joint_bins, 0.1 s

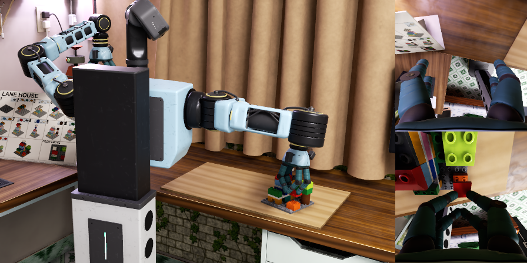R joints 90 109 -103 123 -90 88 -48, 266 -436 838, -17 8 -98, -47 -88 1, 13, tips 19 -13 130, 19 17 132, -19 4 130, -19 -6 130. L joints 127 62 -101 90 108 -112 120, 452 349 1106, 0 0 -100, 0 -100 0, 112, tips 19 66 131, 19 -66 131, -19 -66 131, -19 66 131. Torso joints 631. Base. Camera -1283 -651 1453, 91 32 -27, 33 -94 1

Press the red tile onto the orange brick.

132 127 121 127 126 126 128 0 128 128 128 128 128 128 128 128 128 128 128 128 128 128 128 128 128 128 128 255 128 128 128 128 128 128 128 128 128 128 128 128 129 128 128 128
